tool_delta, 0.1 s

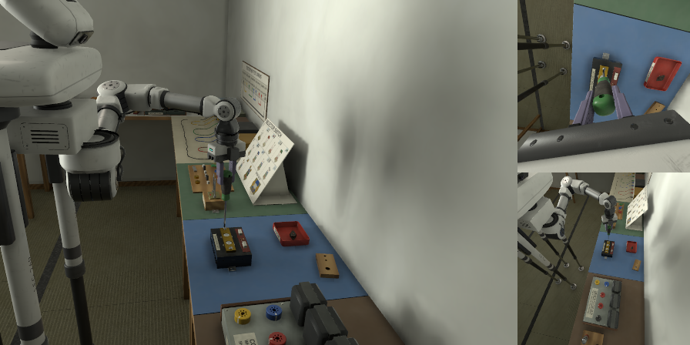R -72 475 1127, 1 100 -1, 79 -1 61, 31. Base. Camera 709, 2 37 93, 100 -7 0

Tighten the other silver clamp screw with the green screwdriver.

R500500506500500514491
